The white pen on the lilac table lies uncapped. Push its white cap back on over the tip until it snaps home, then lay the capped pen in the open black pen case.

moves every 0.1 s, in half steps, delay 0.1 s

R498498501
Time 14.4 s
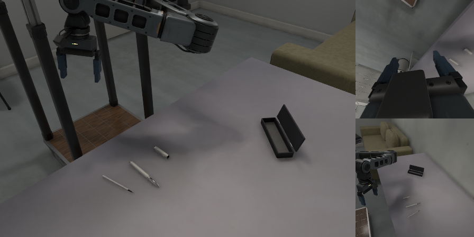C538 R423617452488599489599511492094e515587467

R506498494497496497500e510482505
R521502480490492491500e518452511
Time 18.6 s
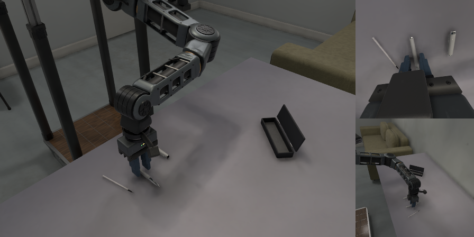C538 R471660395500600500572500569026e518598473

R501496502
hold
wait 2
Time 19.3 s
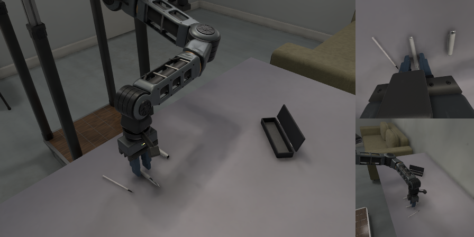C538 R472660396500600500572500569026e518598473

R498506505
R498508505
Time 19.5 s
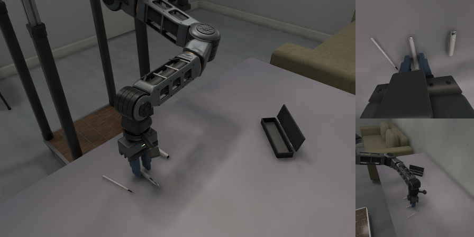C538 R471661396500600500572500569026e518598473

R499508504
R499508503
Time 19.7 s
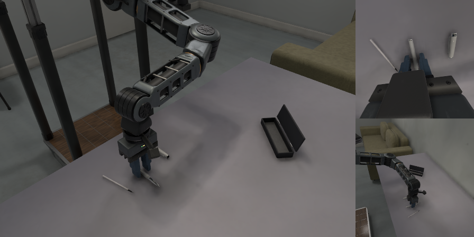C538 R471662396500600500572500569026e518598474

R498508501
R498496501
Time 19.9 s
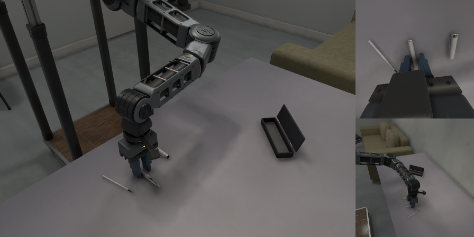C538 R471663396500600500572500569026e518599474

hold
hold
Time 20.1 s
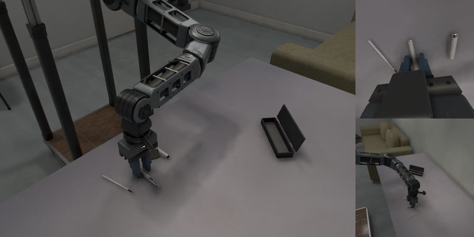C538 R471663396500600500572500569026e518599474

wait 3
R501496502500500500496
hold
hold
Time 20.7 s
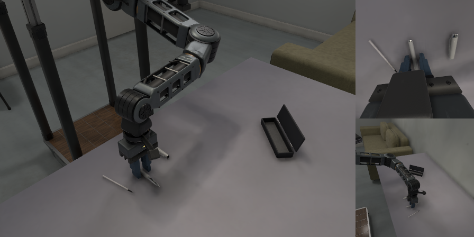C538 R471663396500600500572500569026e518599474

R498496501
R498496501500498500496
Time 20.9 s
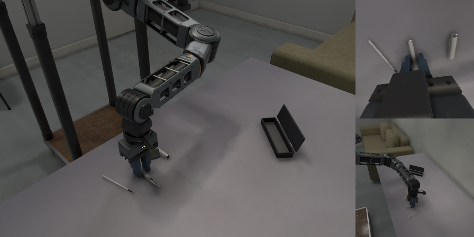C538 R471663396500600500572500569022e518599474

hold
R498498501500500500496
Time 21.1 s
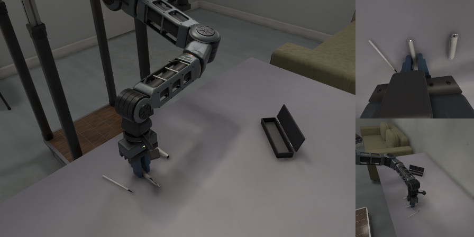C538 R471663396500600500572500570018e518599474

hold
R499498503500500500496
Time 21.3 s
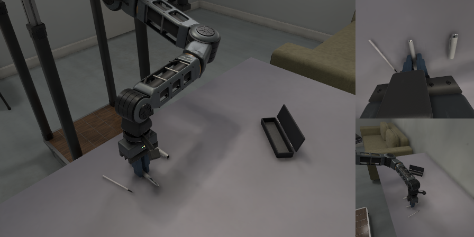C538 R471663396500600500572500569014e518599474

R501496502
R501496502500500500497
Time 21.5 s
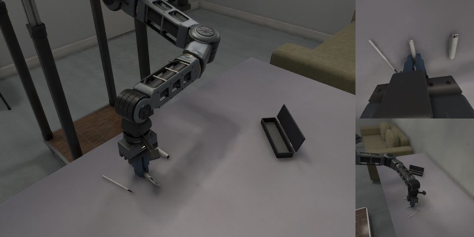C538 R471663396500600500572500569011e518599474

hold
hold
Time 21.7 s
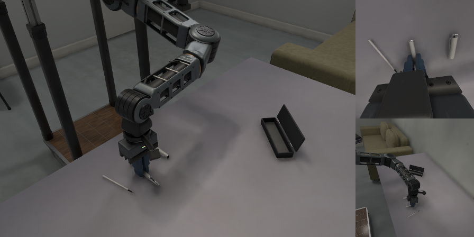C538 R471663396500600500572500569010e518599474

hold
R500484500500494500500
R506474500500484500500
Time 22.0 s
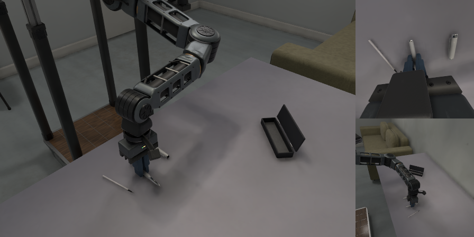C538 R471663396500600500572500569010e518599474

R517476500499466498500
R526484502499446498500
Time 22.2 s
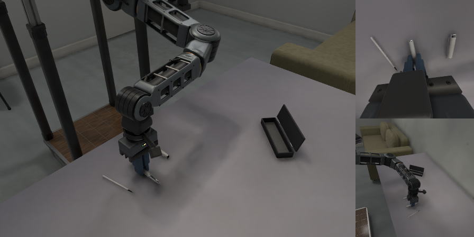C538 R473660396500600500566500575010e519598474

R530488500500436500500e508504510
R532490500500432500500e508504510
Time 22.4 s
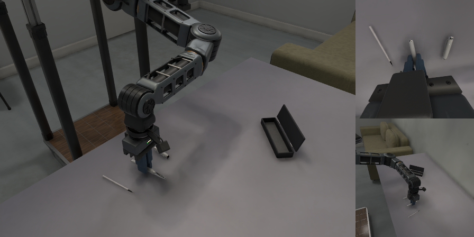C538 R476658396500600500547500588010e520598475

R532494500500430500500e508506512
R534496499500430500500e506510511
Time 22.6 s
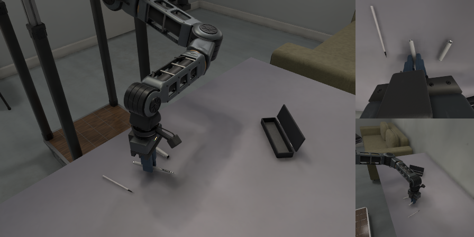C538 R479658396500600500524500597010e520599477

R534496499500430500500e506510511
R532496500500432500500e506508511
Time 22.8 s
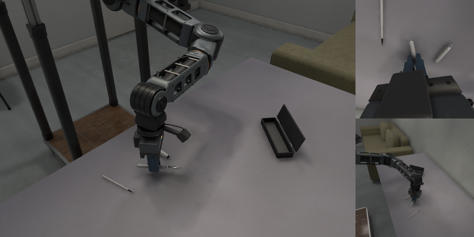C538 R482658396500600500504500600010e521600477

R532498500500430500500e506508513
R532496500500430500500
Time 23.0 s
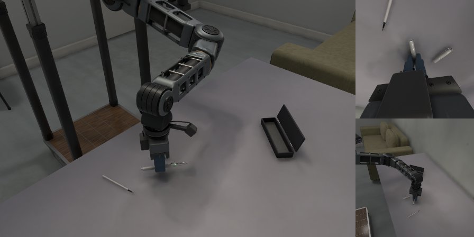C538 R485658396500600500478500598010e521600478

R532496500500432500500
R534496499499432498500
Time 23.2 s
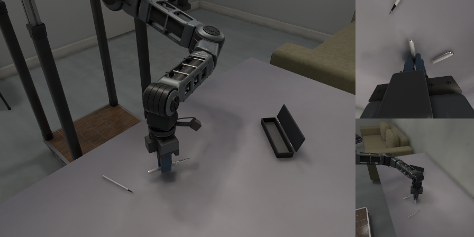C538 R490658395500600500448500586010e522602480

R534498499500430500500
R532498500500430500500e503508508
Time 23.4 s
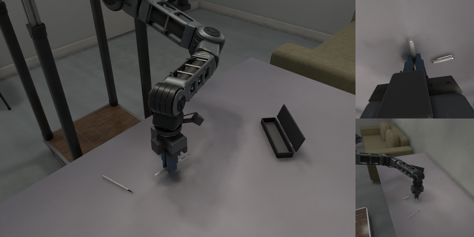C538 R494658395501600500428501569010e522604481

R532496500500430500500e503506508
R532496500500430500500e503506508
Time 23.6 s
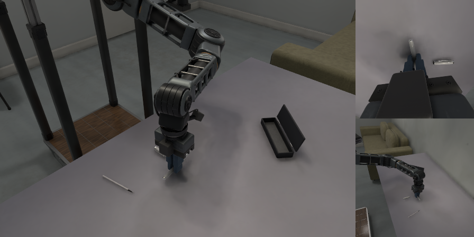C538 R497658395501600500412501548010e523604482

R532496500500434500500
R530496500500438500500
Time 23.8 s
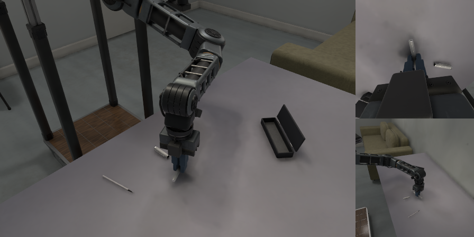C538 R501658395500600500403500525010e523605482

R523496500499450498500
R515496501499466498500
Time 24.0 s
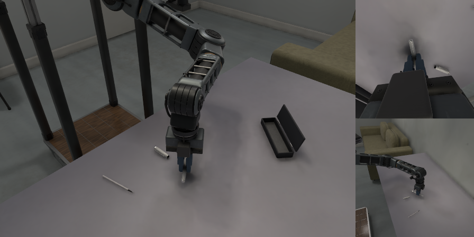C538 R503658395500600500400500507010e523606483

R506496500498484501500
hold
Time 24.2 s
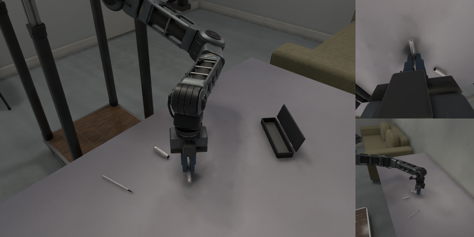C538 R505658395501600500400501492010e523607483

R498498501500500500500
hold
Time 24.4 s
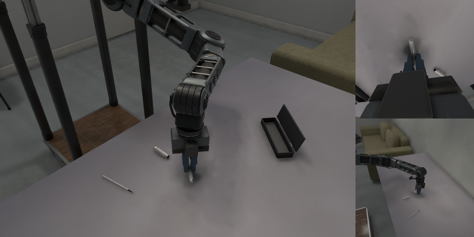C538 R505658395500600499400500491010e523607483

R498496501500498500500
R499498503500492500500
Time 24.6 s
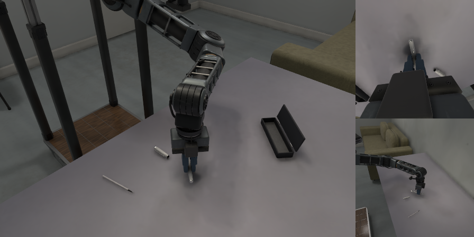C538 R505658395501600499400501491010e523607483

R499500503500482500500
R498502501500468500500
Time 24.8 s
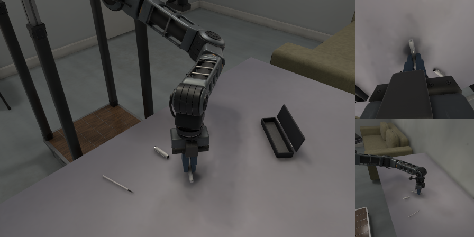C538 R505658395501600499401501487010e523607483

R497504499500458500500e496506499
R500504500500450500500
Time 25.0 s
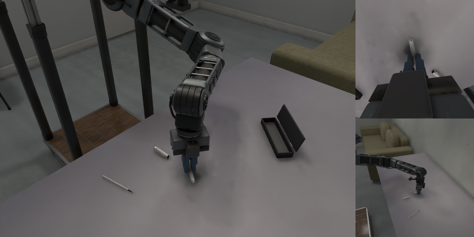C538 R505659395501600499403500474010e522608483

R500504500500448500500
R498504501500450500500
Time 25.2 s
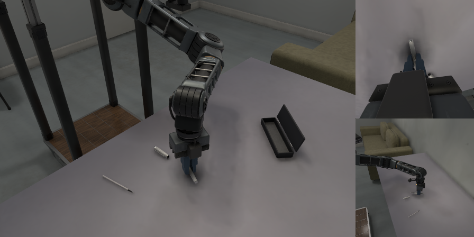C538 R505660395501600499410500456010e521610483

R498504501500456500500
R499502503498466501500
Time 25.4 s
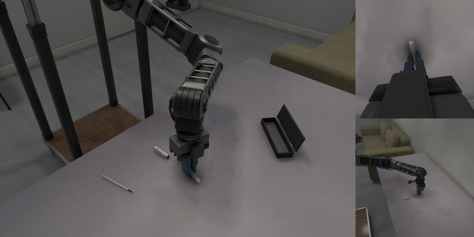C538 R505661394501600500420500440010e520612483

R497502503498478501500
R493504509500488500500
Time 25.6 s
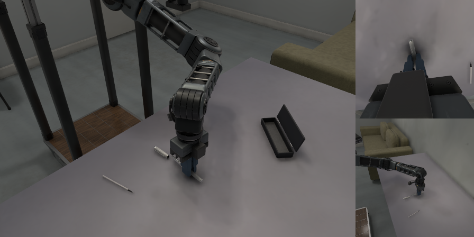C538 R505661395501600499427500432010e520613484

R486506513e503506508
R483502517
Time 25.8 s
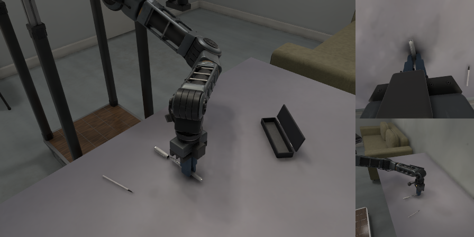C538 R504662396501600499429500429010e520614485

R481498519
R481496519
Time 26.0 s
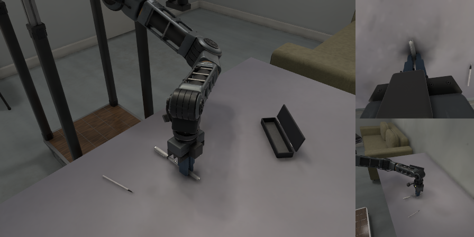C538 R502662397501600499429500429010e521615486

R481498519
R481498519
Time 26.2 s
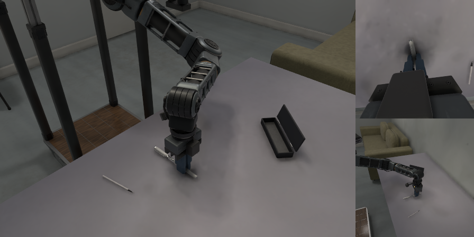C538 R500662399501600499429500429010e521616487

R481496519500498500500
R481496517
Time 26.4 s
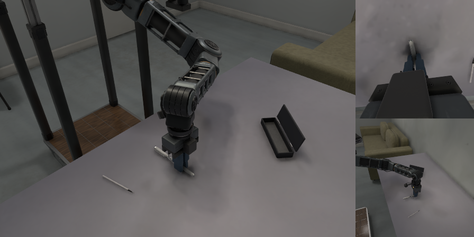C538 R499663401501600499429500429010e521617488

R481496517
hold
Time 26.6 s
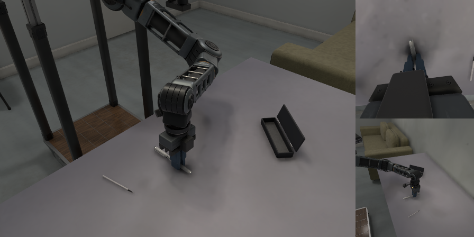C538 R497662403501600499430500429010e521618489

R496498506
hold
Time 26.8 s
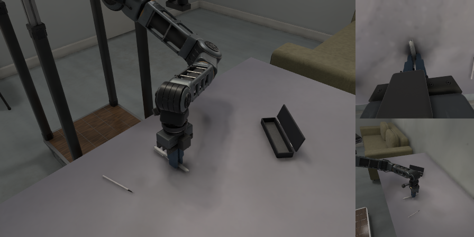C538 R496662404501600499430500429010e521619490

hold
R500488500494500494495
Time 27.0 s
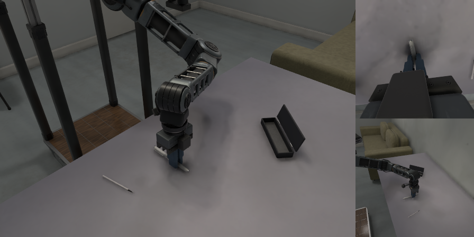C538 R496663404501600499430500429010e521619490

R498480501487500488500
R499470503479500477500e517490517
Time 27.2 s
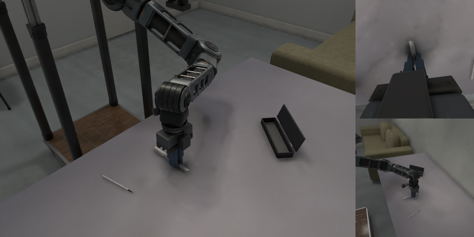C538 R496662404502600497430500429010e521619490

R497462503473500471500
R494458506468500469500
